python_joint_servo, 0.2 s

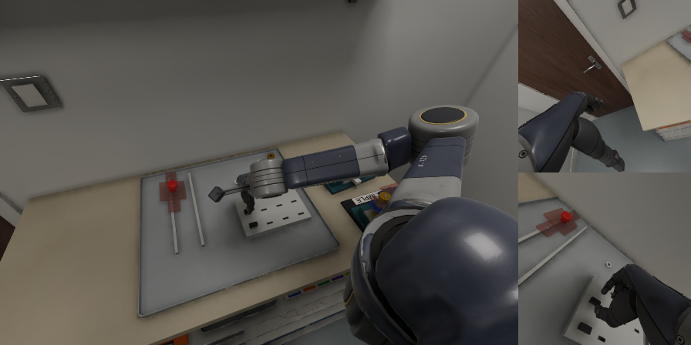R joints 63 90 -109 116 42 -64 84, 466 -258 73, 0 0 -100, 96 -26 0, 11, tips 15 28 124, 15 65 125, 6 43 74, -10 40 66, -21 39 59. L joints 94 89 -44 98 93 -99 4, 368 451 346, 0 0 -100, -100 0 0, 96, tips 15 12 123, 21 -106 124, 4 -106 125, -13 -107 122, -28 -104 102. Torso joints 601. Base. Head -34 44. Camera 100 -46 606, 59 -41 -70, -57 -83 0
right.servo_j([1.105, 1.568, -1.909, 2.022, 0.738, -1.115, 1.468])
right.gripper.move(0.011)
right.move_thumb(0.015, 0.028, 0.124)
right.move_index(0.015, 0.065, 0.125)
right.move_middle(0.006, 0.043, 0.074)
right.move_ring(-0.010, 0.040, 0.066)
right.move_little(-0.021, 0.039, 0.059)
left.servo_j([1.641, 1.548, -0.764, 1.708, 1.618, -1.730, 0.075])
left.gripper.move(0.096)
left.move_thumb(0.015, 0.012, 0.123)
left.move_index(0.021, -0.106, 0.124)
left.move_middle(0.004, -0.106, 0.125)
left.move_ring(-0.013, -0.107, 0.122)
left.move_little(-0.028, -0.104, 0.102)
torso.move(0.601)
base.move(0.000, 0.000, 0.000)
head.move(-0.601, 0.768)

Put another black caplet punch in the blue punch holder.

right.servo_j([1.104, 1.559, -1.916, 2.017, 0.726, -1.112, 1.470])
